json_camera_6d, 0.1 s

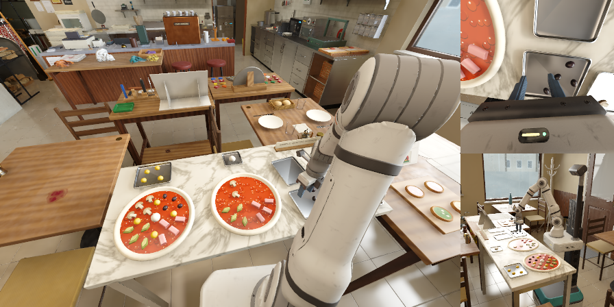R 311 158 731, 0 74 68, 87 -33 36, 44. Base. Camera 1535, 0 -74 -67
{"arm": {"position": [0.311, 0.158, 0.731], "rotation": [-0.489, -0.591, 0.642, 0.872, -0.329, 0.362], "gripper": 0.044}, "base": [0.000, 0.000, 0.000]}

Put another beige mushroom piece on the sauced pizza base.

{"arm": {"position": [0.371, 0.163, 0.729], "rotation": [-0.395, -0.619, 0.679, 0.919, -0.271, 0.287], "gripper": 0.044}, "base": [0.000, 0.000, 0.000]}
